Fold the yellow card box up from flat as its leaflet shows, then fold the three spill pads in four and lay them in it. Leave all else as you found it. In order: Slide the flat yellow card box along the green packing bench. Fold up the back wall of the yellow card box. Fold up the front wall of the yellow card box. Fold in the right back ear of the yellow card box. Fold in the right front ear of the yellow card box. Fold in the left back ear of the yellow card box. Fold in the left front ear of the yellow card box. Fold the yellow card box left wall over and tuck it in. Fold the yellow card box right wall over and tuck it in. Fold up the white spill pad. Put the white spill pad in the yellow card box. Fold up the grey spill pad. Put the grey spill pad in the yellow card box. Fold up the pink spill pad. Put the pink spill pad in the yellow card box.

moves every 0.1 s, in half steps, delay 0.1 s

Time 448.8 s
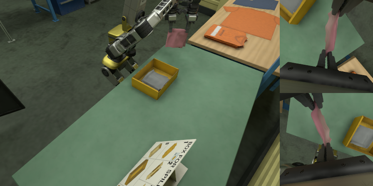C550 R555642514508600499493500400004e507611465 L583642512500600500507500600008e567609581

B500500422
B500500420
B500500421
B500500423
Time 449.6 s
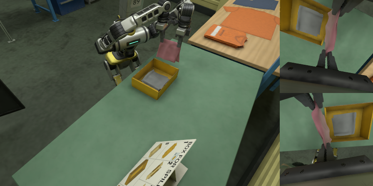C550 R537642482507600496451500413004e472612458 L562642468500600500550500587008e577609537

B500500457
B500500468
B500500479
R502500501 L502500501 B500500490
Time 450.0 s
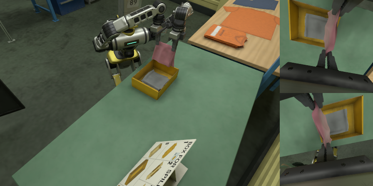C550 R530642475507600495441500419004e461612460 L553642458500600500560500580008e576609523

L503500503
hold
hold
hold
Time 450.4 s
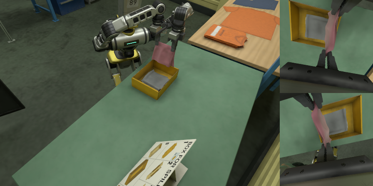C550 R529642475506600495440500420004e460612460 L552642458500600500560500580008e576609522

hold
hold
hold
hold
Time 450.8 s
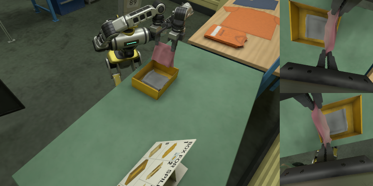C550 R529642475506600495440500420004e460612460 L552642458500600500560500580008e576609522

hold
hold
hold
hold
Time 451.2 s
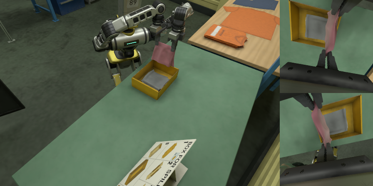C550 R529642475506600495440500420004e460612460 L552642457500600500560500580008e576609522

hold
hold
hold
hold
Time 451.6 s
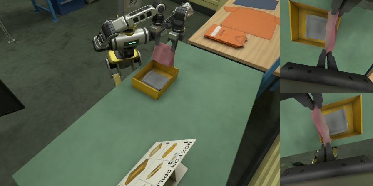C550 R529642475506600495440500420004e460612460 L552642457500600500560500580008e576609522

R501522498 L503524497
R501546496 L504550495500498500500
R502558494 L504562495
R501556498 L501556498
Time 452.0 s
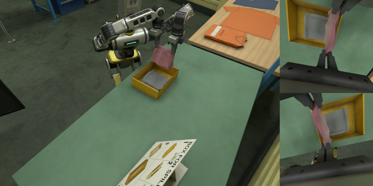C550 R530649474506600495440500420004e460613458 L553649457500600500560500580008e578611522

R500550500 L498548499
R498542499 L499542497
R496536494501500498500 L496536494502500501500
R493532491503500497500 L494532492503500499500
